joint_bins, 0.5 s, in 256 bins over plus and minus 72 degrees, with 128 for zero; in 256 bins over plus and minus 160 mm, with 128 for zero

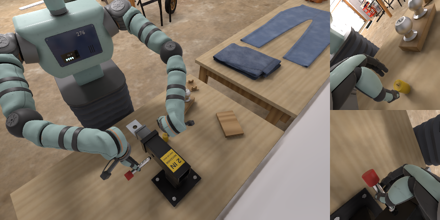R joints 71 20 -56 58 -136 104 -4, 562 -29 135, 51 33 -79, -81 -12 -57, 10, tips 13 27 104, 18 49 105, 4 49 104. L joints 76 30 -87 55 -111 123 -9, 461 165 83, 0 0 -100, 100 -7 0, 46, tips 13 -10 104, 18 -69 106, 3 -68 105. Torso joints 351. Base. Camera 844 -60 765, -55 33 -77, 56 83 -4

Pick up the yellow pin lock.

129 127 128 126 128 128 127 0 128 128 128 128 128 128 128 128 128 128 128 128 128 128 128 128 146 128 128 128 128 128 128 128 128 128 128 128 128 128
